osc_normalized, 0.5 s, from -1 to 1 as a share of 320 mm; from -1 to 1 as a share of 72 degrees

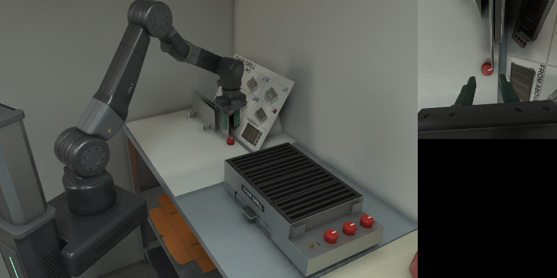R 623 -160 952, 0 0 -100, 90 -44 0, 42. Base. Camera -492 -814 1603, 72 49 -48, 55 -83 -2

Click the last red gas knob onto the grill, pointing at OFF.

[-0.001, -0.001, -0.007, 0.000, 0.000, 0.000, 0.24, 0.000, 0.000, 0.000]
